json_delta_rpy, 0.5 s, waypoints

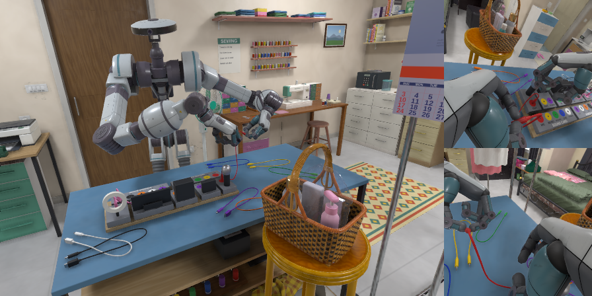R 562 295 185, -31 14 -94, 57 82 -6, 9, tips 24 37 133, 26 79 135, 9 54 93. L 476 403 192, -7 -80 -60, -97 -8 22, 0, tips 24 -44 133, 27 -68 136, 9 -56 79. Base. Camera 1617 83 576, -92 16 -35, 19 98 -4

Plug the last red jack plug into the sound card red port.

{"right": {"position": {"x": -35.6, "y": 27.1, "z": 30.0}, "rotation": {"roll": 4.1, "pitch": 14.9, "yaw": -32.0}, "thumb": {"thumb_x": 0.1, "thumb_y": -0.2, "thumb_z": 0.2}, "index": {"index_x": -0.5, "index_y": 0.7, "index_z": 0.4}, "middle": {"middle_x": 0.0, "middle_y": 0.0, "middle_z": 0.1}}, "left": {"position": {"x": 0.0, "y": 0.4, "z": -0.3}, "rotation": {"roll": 0.1, "pitch": -0.1, "yaw": -0.1}, "thumb": {"thumb_x": -0.2, "thumb_y": -5.2, "thumb_z": -2.2}, "index": {"index_x": 1.0, "index_y": 7.0, "index_z": -4.0}, "middle": {"middle_x": 0.0, "middle_y": 0.0, "middle_z": 0.4}}, "base": {"forward": 0.0, "left": 0.1, "turn_left": 0.0}}
